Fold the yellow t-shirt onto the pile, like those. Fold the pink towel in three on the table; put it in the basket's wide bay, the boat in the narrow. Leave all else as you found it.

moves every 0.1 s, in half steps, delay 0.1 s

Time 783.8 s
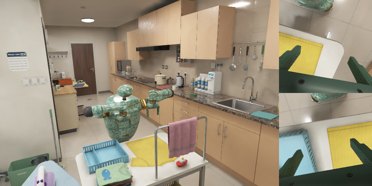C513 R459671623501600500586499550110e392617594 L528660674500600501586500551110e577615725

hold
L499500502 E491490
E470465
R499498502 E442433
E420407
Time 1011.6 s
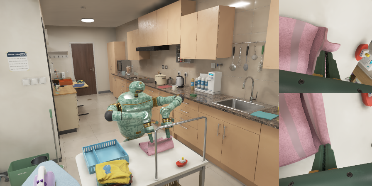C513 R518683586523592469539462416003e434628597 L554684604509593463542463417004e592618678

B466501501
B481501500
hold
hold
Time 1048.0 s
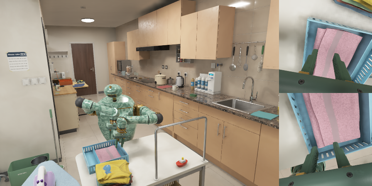C513 R436679599490599487411485457036e374600605 L454680562484599499412485456036e530633588

hold
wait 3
L500500500
R500500500
L498500500
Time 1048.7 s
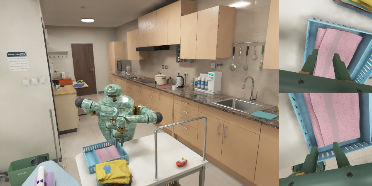C513 R436679598490599487411486457036e373600605 L454680562485599499411486456036e529632588

hold
hold
hold
R492492503502502498524 L514498502500500498530
R484486504502504498500 L527496505
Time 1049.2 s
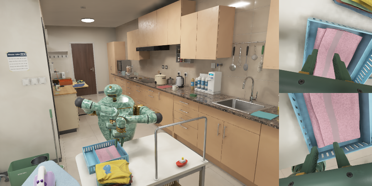C513 R436679598490599487411486457036e373600605 L454680561485599499411486456036e529632588

R478480504502504498500 L537494506498498496500
R474478505502504498500 L547492505497498494500
R468476506504506498500 L555492506497498492500
R462474506504508498500 L561494505497498492500
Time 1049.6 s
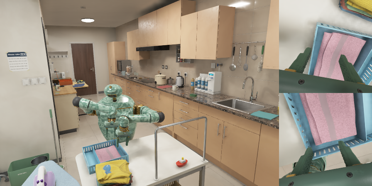C513 R432675599492599489409488460060e367599606 L462679562487599498411488455066e535631591

R456470507506508495500 L571494504495498492500
R453468509506508495500 L577494503495498491500
R447468512506510495500 L585494503495496489500
R443470512506510497500 L589496500497496488500
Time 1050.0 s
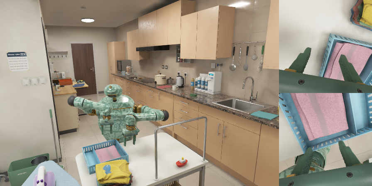C513 R423669600495600493407492465060e355597610 L477677563493600494412491454066e545630598

R437472513506510497500 L595498499497496488500
R433474514506510495500 L600498497495496489500
R429478516506510495500 L604498494495496489500
R426482518508512495500 L606500492494496487500
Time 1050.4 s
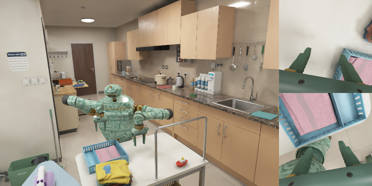C513 R409663603498600497404497471060e340597617 L497677562501600491413496452066e555631608

R426488518504518498500 L605502488493496491500
R422492519502522500500 L605502486493496495500
R422492519500524502500 L605506484495496494500
R420492519500526502500 L607510482495496494500
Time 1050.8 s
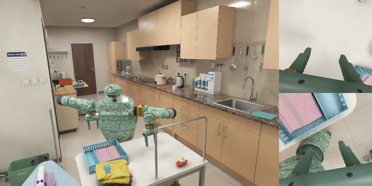C513 R393660607501600500401501483060e324600629 L519677560507599486414499449066e564634619

R420494521500526502500 L604514478494496497500
R422494523502524502500 L600514477494496497500
R426496520500522502500 L592516476493498495500
R428496520500520502500 L588516474493498495500
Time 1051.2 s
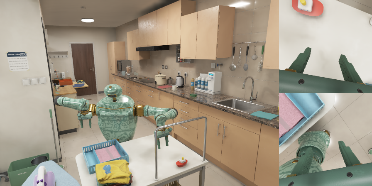C513 R376659611501600500400501502060e311606644 L541680556510598484415500447066e568637628

R432496520500518502500e466546554 L580516477496498496500
R438498517500518502500e471550546 L574516478496496496500
R445500514502516502500e478542539 L566514479
R451500514502512502500e484530538 L556512482496498498500
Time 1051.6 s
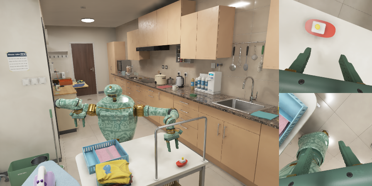C513 R361658615501600499401501516060e303617657 L559684551513597481416501445066e569638630

R459498513500510502500e489528529 L544510483496498498500
R469498510500508502500e492524519 L535506486
R482500504500506502500e495516509 L519504492498500498500
R494500501 Le502492502
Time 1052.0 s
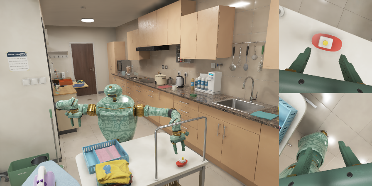C513 R353658618501600500403501523060e300623664 L569686547514597480417500445066e569639630

hold
hold
hold
L502508498
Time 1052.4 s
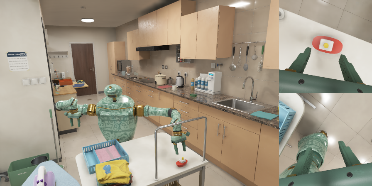C513 R352658618500600500403500525060e300624664 L570686547514597479417500445066e569638630

L503518494500500500497
L503532490
L505542487
L507546487498502500497
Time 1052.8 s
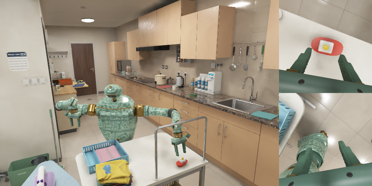C513 R352658618500600500403500525060e300624664 L570690545514597479417500445063e568638629

L507544487498502500493
L505534489
L503522494
L502510498
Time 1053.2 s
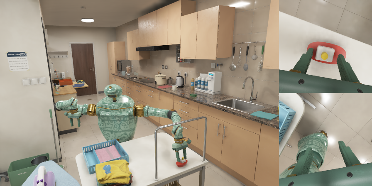C513 R352658618500600500403500525060e300624664 L572700543514597479416500445056e567640626

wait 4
L500500500500500500497
hold
hold
L500498502
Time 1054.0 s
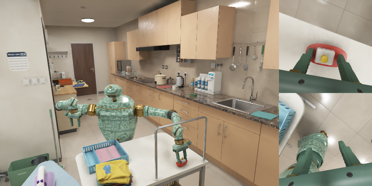C513 R352658618500600500403500525060e300624664 L572701542514597479416500445056e567641626

L500498502500500500497
hold
L500498500500500500497
hold
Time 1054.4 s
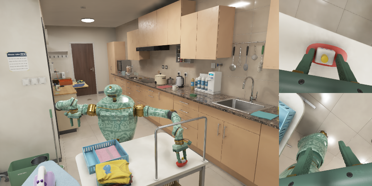C513 R352658618500600500403500525060e300624664 L572701542514597479416500445050e567641626

L500500500500500500497
L500500502
L500500502500500500497
hold
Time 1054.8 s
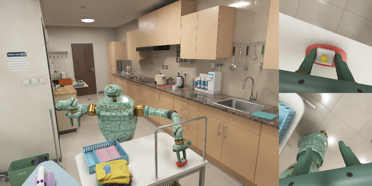C513 R352658618500600500403500525060e300624664 L572701542514597479416500445044e567641626

L500498500500500500497
hold
L500498500500500500497
hold
L498498502498500500497
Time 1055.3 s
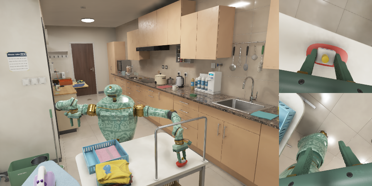C513 R352658618500600500403500525060e300624664 L572701542514597479416500445040e567641626

L498500502498500500497
L500500502500500500497
hold
L500498500500500500497
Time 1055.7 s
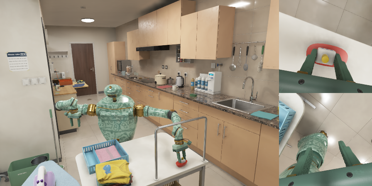C513 R352658618500600500403500525060e300624664 L572701542514597478416500445039e567641626

L500494502
L498486504500502500500
L497478506500504498500
L495474507500504498500
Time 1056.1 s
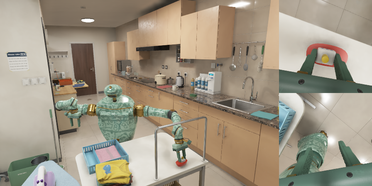C513 R352658618500600500403500525060e300624664 L572700543514597478416500446039e567641626

L495472507500504500500
L491468507500504502500
L489466509500504500500
L487468511500504500500
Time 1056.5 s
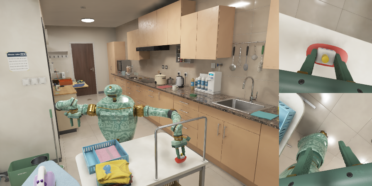C513 R352658618500600500403500525060e300624664 L570693544513597478414500449039e568640628

L485470512500508500500
L481470514500510500500
L475474515500514500500
L465476514500518500500
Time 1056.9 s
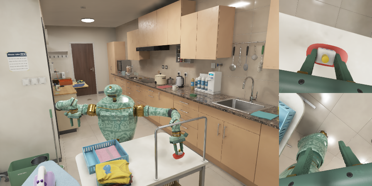C513 R352658618500600500403500525060e300624664 L566687547512596477411500454039e569638631

L455476513500522500500
L443474514502524500500
L433474514502524500500
L421476513500526500500
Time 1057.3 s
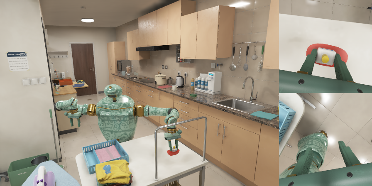C513 R352658618500600500403500525060e300624664 L556682550509596475405501469039e570638632

L411478512500528500500
L403478513500528502500
L395480512502528502500
L390484510502528500500
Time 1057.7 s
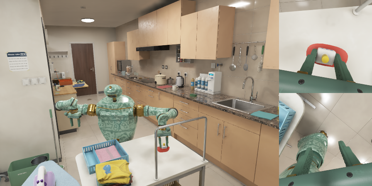C513 R352658618500600500403500525060e300624664 L537677552503596474401500489039e569637630

L386486509500530500500e479484456
L390488508500530500500
L390492510500530502500
L394498510500530502500
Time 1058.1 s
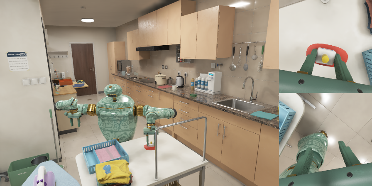C513 R352658618500600500403500525060e300623664 L513674554498596474401501511039e564634620

L394500508500530500500
L392498508500530500500
L414498508500522502500
L460498504500510502500
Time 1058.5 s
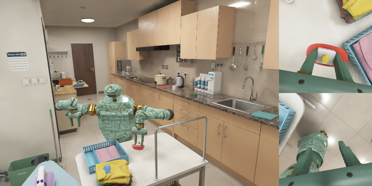C513 R352658618500600500403500525060e300623664 L490674556492597475405501532039e556633608

hold
hold
hold
hold
